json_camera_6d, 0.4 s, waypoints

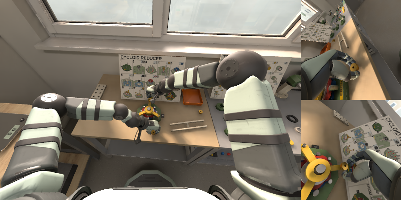R 5 -10 706, -1 62 79, -62 -62 48, 30, tips 12 18 104, 20 60 106, 6 61 105, -8 33 56. L 17 186 650, 0 62 78, -96 21 -16, 23, tips 13 -21 104, 20 -56 106, 5 -57 105, -8 -34 55. Base. Head 0 52. Camera 645, 0 -62 -79
{"right": {"position": [0.005, -0.010, 0.706], "rotation": [-0.781, 0.489, -0.388, -0.624, -0.617, 0.480], "gripper": 0.030, "thumb": [0.012, 0.018, 0.104], "index": [0.020, 0.060, 0.106], "middle": [0.006, 0.061, 0.105], "ring": [-0.008, 0.033, 0.056]}, "left": {"position": [0.017, 0.186, 0.650], "rotation": [0.264, 0.756, -0.599, -0.964, 0.208, -0.163], "gripper": 0.023, "thumb": [0.013, -0.021, 0.104], "index": [0.020, -0.056, 0.106], "middle": [0.005, -0.057, 0.105], "ring": [-0.008, -0.034, 0.055]}, "base": [0.000, 0.000, 0.000], "head": [-0.007, 0.901]}

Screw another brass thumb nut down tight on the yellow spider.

{"right": {"position": [0.093, 0.001, 0.700], "rotation": [-0.746, 0.522, -0.413, -0.666, -0.589, 0.458], "gripper": 0.030, "thumb": [0.012, 0.018, 0.104], "index": [0.020, 0.061, 0.106], "middle": [0.006, 0.060, 0.105], "ring": [-0.008, 0.033, 0.055]}, "left": {"position": [0.018, 0.186, 0.650], "rotation": [0.265, 0.756, -0.598, -0.964, 0.207, -0.165], "gripper": 0.006, "thumb": [0.013, -0.026, 0.104], "index": [0.019, -0.051, 0.105], "middle": [0.005, -0.054, 0.105], "ring": [-0.008, -0.034, 0.055]}, "base": [0.000, 0.000, 0.000], "head": [-0.007, 0.901]}
